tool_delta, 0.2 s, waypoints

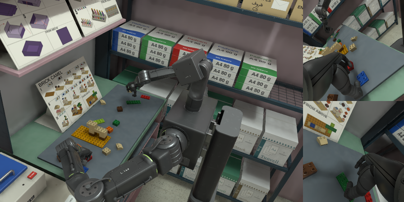R -2 936 1443, -1 100 0, -61 0 80, 26, tips 13 13 91, 13 66 91, 5 36 62, -8 34 56, -18 32 50. L -177 968 855, 0 100 0, -39 0 -92, 26, tips 13 -13 91, 13 -66 91, 5 -36 62, -9 -34 55, -17 -33 50. Base. Camera 1024, 8 56 83, 99 -14 0

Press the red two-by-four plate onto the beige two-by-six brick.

R464506506500499525501t500500500i500500500m500500500r500500499l500500499 L500500500500500500501t500500500i500500500m500500499r500501500l500500500 B500500500
